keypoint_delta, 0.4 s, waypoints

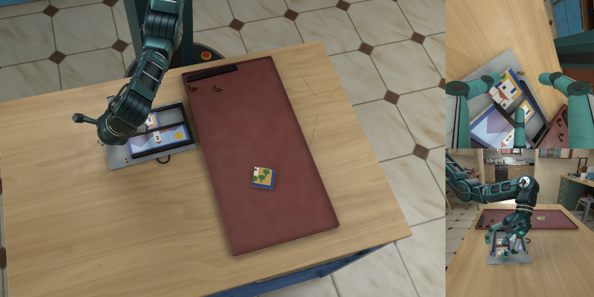R -225 988 545, -10 81 57, 67 -37 64, 75, tips 0 -44 152, 37 22 153, -44 25 154. Base. Camera 1028, 5 90 43, 100 -5 0

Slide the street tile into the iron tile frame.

R528498510514501507505497500t500500500i500500500m506497499
